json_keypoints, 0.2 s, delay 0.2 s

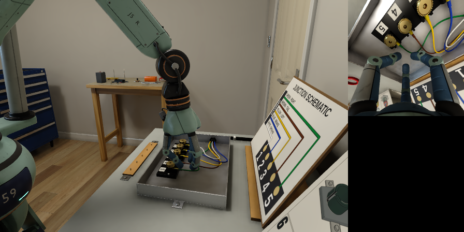R 513 157 46, 14 0 -99, 94 31 14, 24, tips 0 -20 147, 18 10 147, -18 10 147. Base. Camera 622 -348 343, -26 91 -31, 96 26 -3
{"arm": {"points": [496.1, 157.2, 164.7, 492.6, 150.0, 42.9, 534.2, 163.9, 49.0], "thumb": [0.0, -19.9, 146.6], "index": [17.7, 9.9, 146.6], "middle": [-17.8, 9.9, 147.1]}, "base": [0.0, 0.0, 0.000]}

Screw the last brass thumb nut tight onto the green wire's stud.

{"arm": {"points": [493.6, 157.8, 168.5, 489.3, 151.5, 46.7, 531.1, 164.9, 52.6], "thumb": [0.0, -20.1, 146.6], "index": [17.7, 9.5, 146.5], "middle": [-18.0, 9.8, 147.0]}}
